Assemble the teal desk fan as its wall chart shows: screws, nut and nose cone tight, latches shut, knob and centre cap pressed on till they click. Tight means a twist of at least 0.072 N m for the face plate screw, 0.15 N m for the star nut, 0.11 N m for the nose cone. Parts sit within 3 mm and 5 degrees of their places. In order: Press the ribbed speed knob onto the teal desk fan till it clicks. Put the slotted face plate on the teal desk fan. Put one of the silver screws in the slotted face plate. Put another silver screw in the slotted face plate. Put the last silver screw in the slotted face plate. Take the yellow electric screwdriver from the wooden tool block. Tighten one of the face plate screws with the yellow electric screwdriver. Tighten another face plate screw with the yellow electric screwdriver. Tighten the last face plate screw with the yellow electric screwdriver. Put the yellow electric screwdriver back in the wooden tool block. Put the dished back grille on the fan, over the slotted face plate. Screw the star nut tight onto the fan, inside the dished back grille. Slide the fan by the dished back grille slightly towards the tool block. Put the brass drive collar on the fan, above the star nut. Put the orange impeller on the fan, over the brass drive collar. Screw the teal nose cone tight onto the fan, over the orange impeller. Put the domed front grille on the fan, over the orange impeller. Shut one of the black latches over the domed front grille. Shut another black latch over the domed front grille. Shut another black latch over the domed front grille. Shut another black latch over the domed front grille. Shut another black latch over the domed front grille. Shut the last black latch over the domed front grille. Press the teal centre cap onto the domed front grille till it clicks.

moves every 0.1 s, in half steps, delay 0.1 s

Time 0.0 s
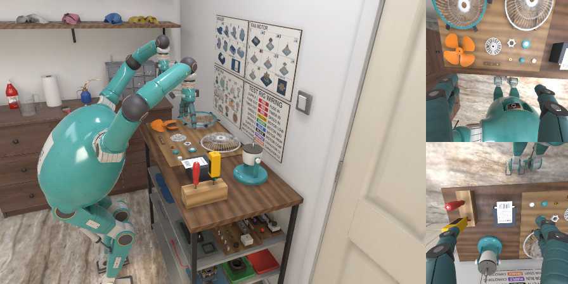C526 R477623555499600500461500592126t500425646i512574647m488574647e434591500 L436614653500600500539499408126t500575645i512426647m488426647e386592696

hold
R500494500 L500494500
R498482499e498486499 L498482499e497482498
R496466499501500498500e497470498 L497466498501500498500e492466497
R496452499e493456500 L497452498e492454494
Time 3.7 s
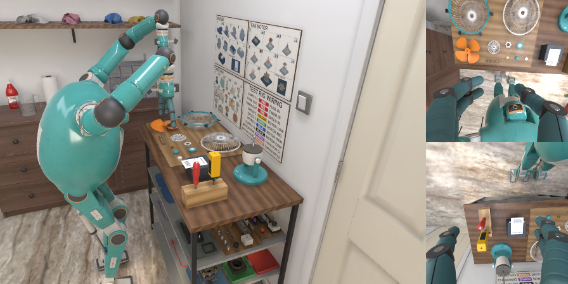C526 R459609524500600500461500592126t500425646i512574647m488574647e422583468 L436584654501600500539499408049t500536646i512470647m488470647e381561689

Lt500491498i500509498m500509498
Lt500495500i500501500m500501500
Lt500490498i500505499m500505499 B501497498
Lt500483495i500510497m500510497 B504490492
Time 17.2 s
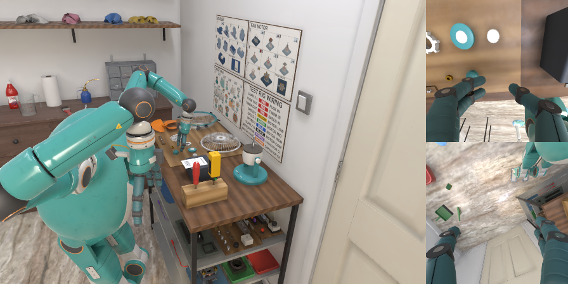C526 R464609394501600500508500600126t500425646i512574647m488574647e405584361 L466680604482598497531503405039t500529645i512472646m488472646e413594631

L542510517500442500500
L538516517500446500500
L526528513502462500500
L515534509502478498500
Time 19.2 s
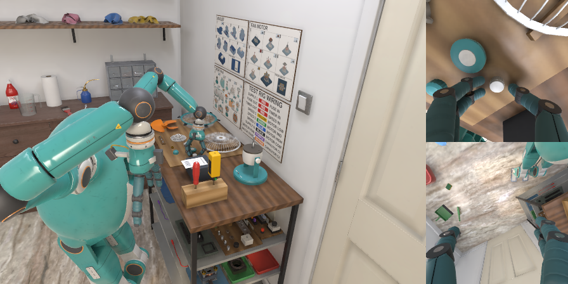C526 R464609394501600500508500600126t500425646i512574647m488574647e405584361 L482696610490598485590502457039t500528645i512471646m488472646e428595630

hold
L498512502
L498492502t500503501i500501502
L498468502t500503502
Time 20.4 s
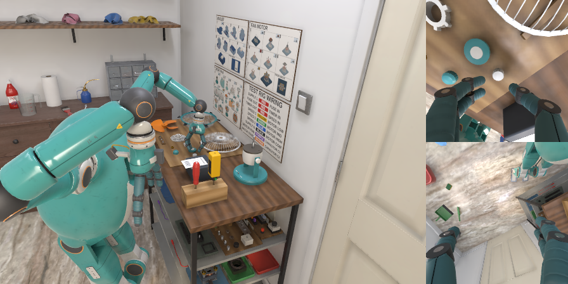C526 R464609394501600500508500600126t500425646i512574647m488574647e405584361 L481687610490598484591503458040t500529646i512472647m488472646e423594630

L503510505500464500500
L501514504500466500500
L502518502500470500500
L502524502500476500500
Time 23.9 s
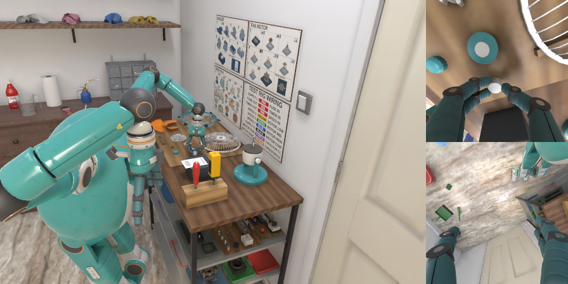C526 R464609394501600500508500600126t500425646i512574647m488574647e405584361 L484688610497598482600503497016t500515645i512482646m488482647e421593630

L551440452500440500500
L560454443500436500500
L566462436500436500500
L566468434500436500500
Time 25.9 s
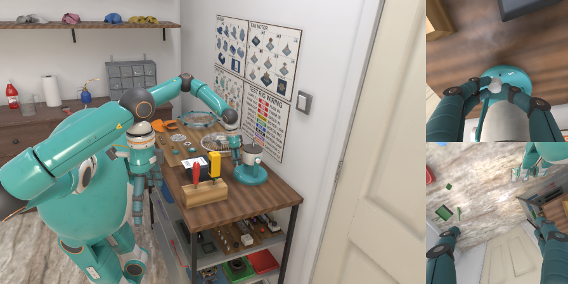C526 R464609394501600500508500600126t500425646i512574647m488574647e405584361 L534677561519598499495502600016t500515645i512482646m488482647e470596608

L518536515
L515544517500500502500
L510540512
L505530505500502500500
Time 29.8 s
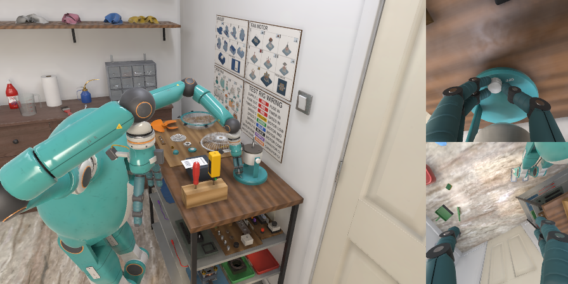C526 R464609394501600500508500600126t500425646i512574647m488574647e405584361 L537690564518598498495503600016t500516646i512482646m488482646e473601606

Lt500493498i500506498
L498500502i500507498m500507498
L498500500t500491497
L500500498m500508498
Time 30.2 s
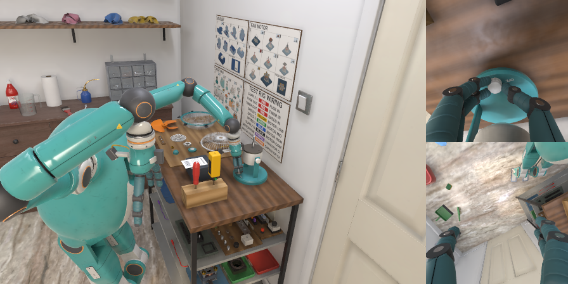C526 R464609394501600500508500600126t500425646i512574647m488574647e405584361 L537690564518598498495503600016t500515646i512483646m488482646e473601607

Lt500492497i500507498
Lt500493497i500506498m500507498
Lt500494498i500505499m500506498
hold
hold
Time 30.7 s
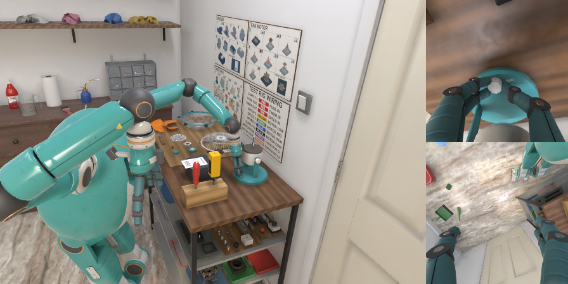C526 R464609394501600500508500600126t500425646i512574647m488574647e405584361 L537690564518598498495502600016t500516646i512483647m488482646e473601606

L500502500t500489496i500509497m500509497
L502506500t500482492i500514495m500514495
L502508500t500480491i500516494m500516494
L500506500m500517494
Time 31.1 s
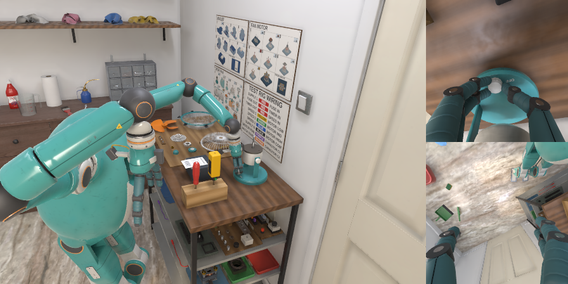C526 R464609394501600500508500600126t500425646i512574647m488574647e405584361 L538691564518598498495502600015t500515646i512483646m488483646e473602606

L500506500t500480490i500516493m500517493
L498508500t500479490
L498510500t500477488i500518492m500519492
L500512502t500474486i500520492m500521491
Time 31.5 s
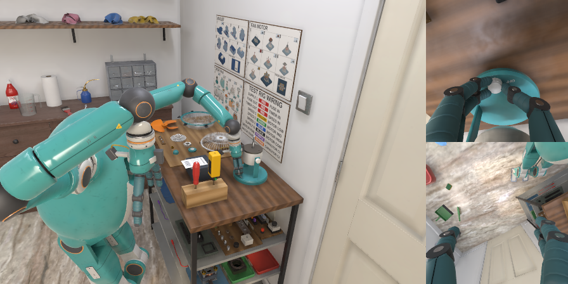C526 R464609394501600500508500600126t500425646i512574647m488574647e405584361 L538691564519598498495503600014t500515645i512484646m488483646e473602606

L500514502t500473485i500521491m500522490
L498516502
hold
Lm500522491
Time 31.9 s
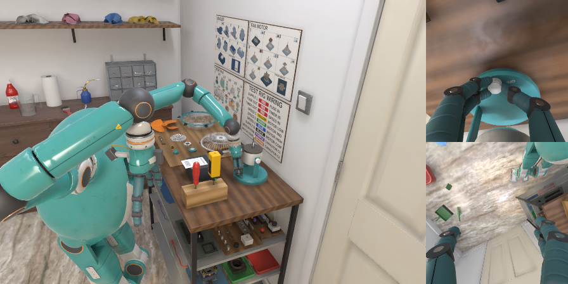C526 R464609394501600500508500600126t500425646i512574647m488574647e405584361 L538692564519598498495503600013t500514645i512484646m488484646e473602606

hold
hold
L498516502
L498518502
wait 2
L498508502t500479490i500516494m500517494
L498500502t500493497i500506498m500506498
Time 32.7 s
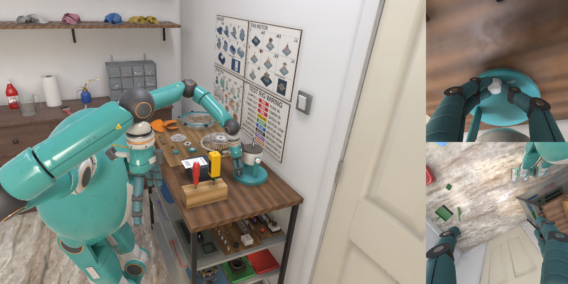C526 R464609394501600500508500600126t500425646i512574647m488574647e405584361 L538692564519598498495503600013t500514645i512484646m488484646e473602606

L500500500t500501500i500499500m500499500
Lt500502500i500498500m500498500
Lt500503500i500497500m500497500
Lt500503500i500496500m500496500
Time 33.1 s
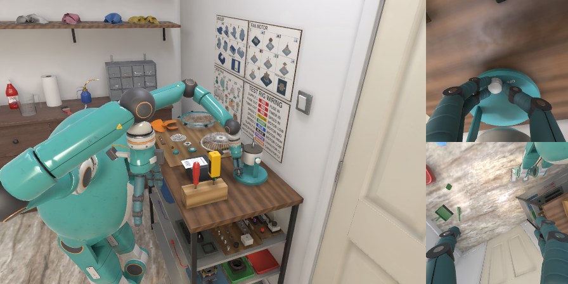C526 R464609394501600500508500600126t500425646i512574647m488574647e405584361 L538692564518598498495503600018t500517645i512482646m488481646e473602606

Lt500507500i500494500m500494500
Li500496500m500494500
L498496500t500505500i500497500
L492472497t500505500i500496500m500497500
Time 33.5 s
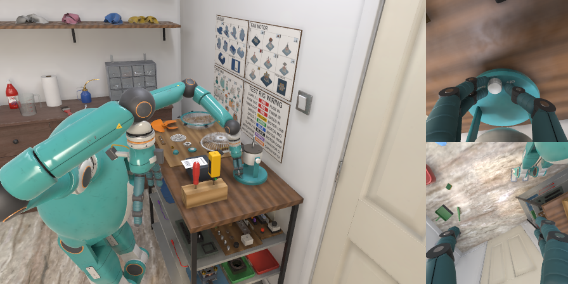C526 R464609394501600500508500600126t500425646i512574647m488574647e405584361 L537692564518598498495502600030t500523645i512477646m488475646e473602606

L486446500t500504500
L472438520500500502500
L460442544
L447456564501500504500
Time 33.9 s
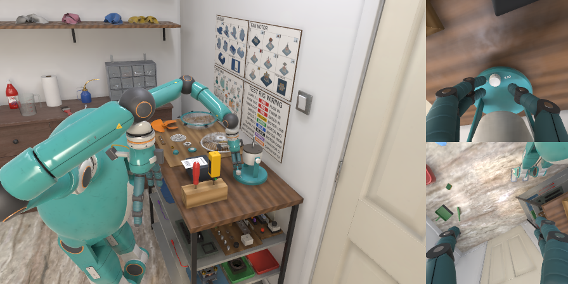C526 R464609394501600500508500600126t500425646i512574647m488574647e405584361 L533681567518598498496502600037t500528645i512474646m488473646e466596612

L438472577501500506500
L433482582
L433482582499500506500
L433482584501500506500
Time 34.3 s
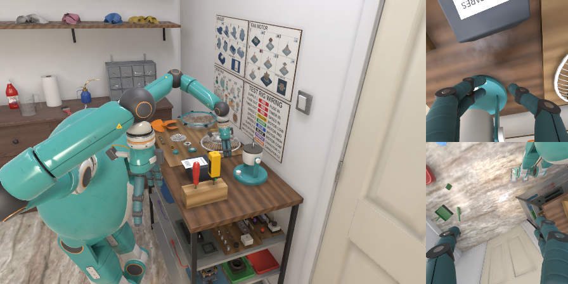C526 R464609394501600500508500600126t500425646i512574647m488574647e405584361 L520675583516599499496502600037t500528645i512473646m488473646e448593623

L433482584501498506500
L433482582
L435482582501500504500
L433484584501500506500
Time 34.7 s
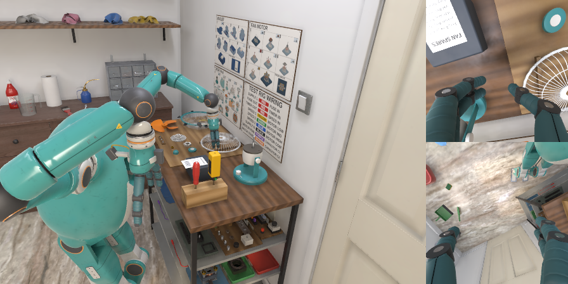C526 R464609394501600500508500600126t500425646i512574647m488574647e405584361 L505670601513599499495502600037t500528645i512473646m488473646e429592629

L433488584501500506500
L433494584501500506500e422506507
L433498584501500506500
L433504584
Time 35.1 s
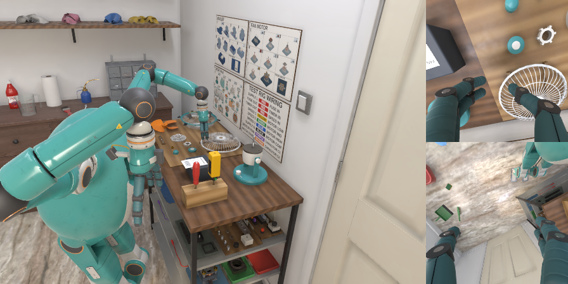C526 R464609394501600500508500600126t500425646i512574647m488574647e405584361 L491668619509600499495501600037t500528645i512473646m488473646e412593630

L433510584501500504500
L433514584501500506500
L433512582501500506500e454506496
L433512584e456508495
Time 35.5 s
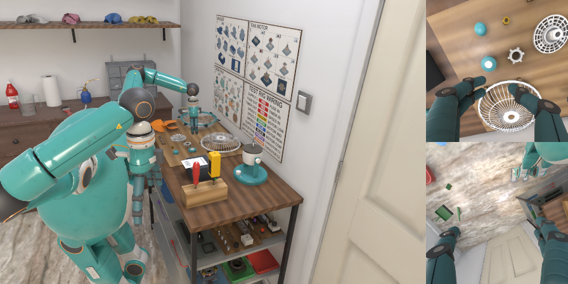C526 R464609394501600500508500600126t500425646i512574647m488574647e405584361 L477670637505600500495500600037t500528645i512473646m488473646e401593629

L433512584501500504500e465504494
L431514582501500506500e473504493
L436514578501500504500e478504496
L441518573501500504500e488504498
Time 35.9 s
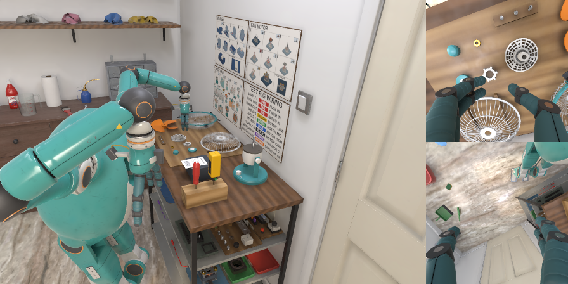C526 R464609394501600500508500600126t500425646i512574647m488574647e405584361 L462673655502600500495500600037t500528645i512473646m488473646e394594628

L449522562501500504500e496504501
L464534545
L479536527
L492524511
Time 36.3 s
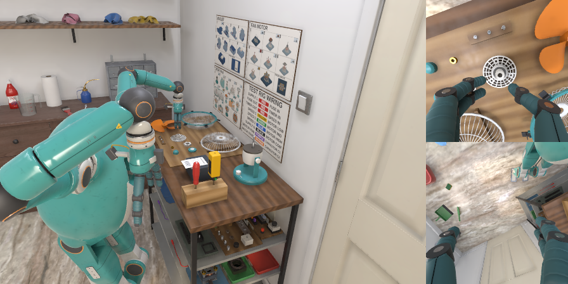C526 R464609394501600500508500600126t500425646i512574647m488574647e405584361 L453679667500600500495500600038t500528645i512473646m488473646e394595629

L498508502
hold
L500500500
L502504500
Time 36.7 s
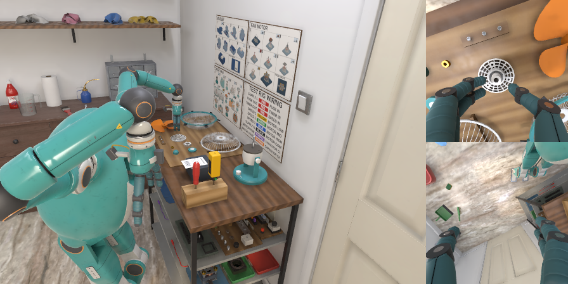C526 R464609394501600500508500600126t500425646i512574647m488574647e405584361 L452681668500600500495500600038t500528645i512473646m488473646e394595629

L506518501
L508534499
L506542499
L504542501
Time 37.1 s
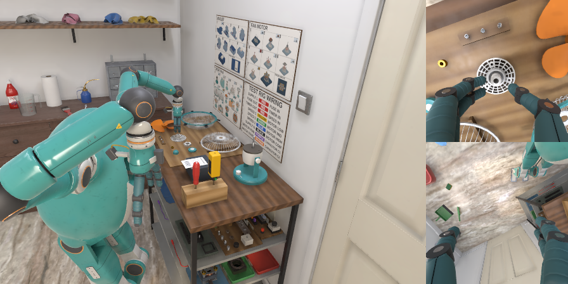C526 R464609394501600500508500600126t500425646i512574647m488574647e405584361 L453686667500600500495500600038t500528645i512473646m488473646e398596630

L502534500
L500528500
L498516500e514494500
Le508494499
